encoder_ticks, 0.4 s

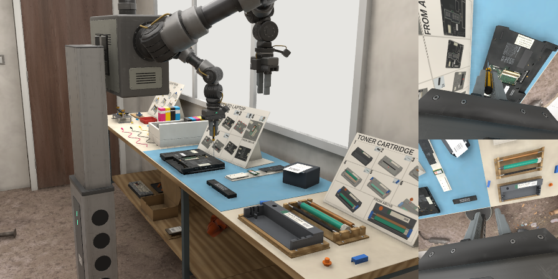R joints 128 40 -123 123 -69 20 -12, 450 -291 1241, 0 0 -100, -1 -100 0, 30. L joints 87 26 -125 80 -53 3 -123, 562 274 957, 0 0 -100, -100 -3 0, 14. Torso joints 931. Base. Camera -498 -1609 1457, 47 85 -24, 88 -48 0
3505,2505,645,3446,1265,2274,1915,30,3037,2346,623,2957,1445,2084,652,14,931,0,0,2048

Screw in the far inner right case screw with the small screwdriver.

3504,2505,645,3446,1265,2274,1914,30,2976,2374,760,2941,1346,2025,1202,0,931,0,0,2048
